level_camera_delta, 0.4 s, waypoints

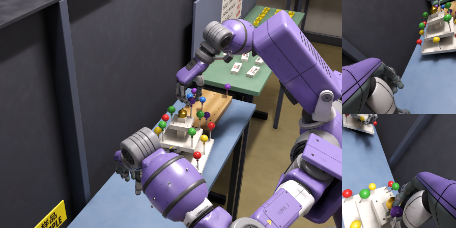R 78 728 1181, 11 99 6, -94 12 -32, 18, tips 14 30 125, 24 62 125, 7 63 125, -10 43 55. L -84 764 825, 0 100 0, 40 0 -91, 42, tips 15 -18 124, 24 -75 126, 6 -75 126, -10 -41 66. Camera 980, 1 55 83, 100 -2 0

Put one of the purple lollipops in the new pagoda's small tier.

R498504500499500502485t502508498i499494499m500498500r500500500 L500500500500500500501t500500500i500500500m500500500r500500500
